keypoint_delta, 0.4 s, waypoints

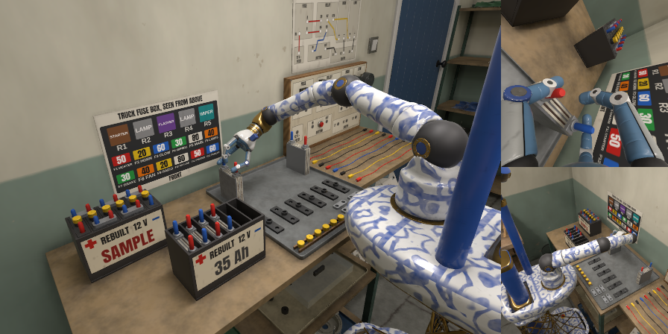R -114 485 1021, -68 49 -55, -73 -44 52, 50, tips 0 -44 145, 0 0 135, -45 31 146. Base. Camera 666, -2 45 90, 100 4 0

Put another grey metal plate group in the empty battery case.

R501487500489493508511507492t500523494i500500500m524474495 B500500500
